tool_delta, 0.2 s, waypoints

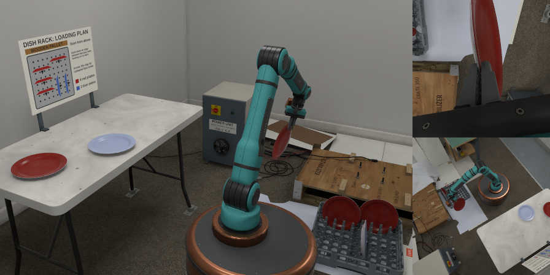R 497 886 2077, -19 98 2, -98 -19 6, 4. Base. Camera 1574, 0 42 91, 100 0 0

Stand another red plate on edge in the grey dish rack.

R523439541507505476497 B500500500
